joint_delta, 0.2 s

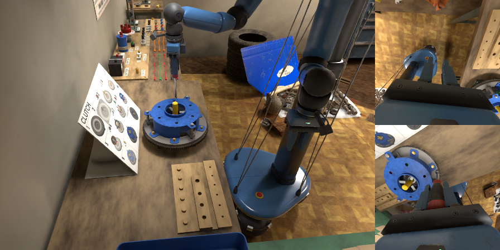R joints -26 35 72 0 -108 -141, 572 30 258, -1 0 -100, -22 -98 0, 31. L joints 61 -9 122 0 -112 -159, 223 472 202, 1 2 -100, 99 -14 1, 24. Torso joints 836. Base. Camera 625 1011 742, -9 -78 -63, -99 10 1

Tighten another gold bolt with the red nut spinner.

R501505489501505500470 L495502496499501504500 B506501500
